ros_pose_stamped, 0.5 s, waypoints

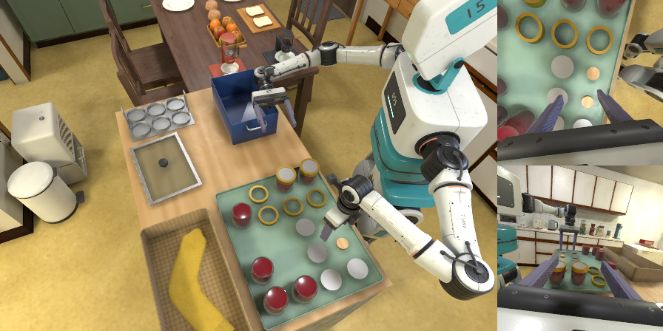R 504 -11 183, -30 95 -8, 95 31 0, 104. L 304 340 87, 1 -1 -100, -73 -69 0, 84. Base. Camera 553 795 1068, 4 -57 -82, -100 -8 0
right_pose: {position: {x: 0.5037, y: -0.0111, z: 0.1831}, orientation: {x: -0.434, y: -0.593, z: -0.398, w: 0.548}}
right_gripper: {position: 0.1043}
left_pose: {position: {x: 0.3040, y: 0.3398, z: 0.0868}, orientation: {x: 0.919, y: -0.395, z: 0.008, w: 0.001}}
left_gripper: {position: 0.0842}
base: {forward: 0.0000, left: 0.0000, turn_left: 0.000}

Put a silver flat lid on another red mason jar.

right_pose: {position: {x: 0.5036, y: -0.0111, z: 0.1831}, orientation: {x: -0.434, y: -0.594, z: -0.398, w: 0.548}}
left_pose: {position: {x: 0.2194, y: 0.4428, z: 0.0608}, orientation: {x: 0.985, y: -0.170, z: 0.000, w: 0.001}}
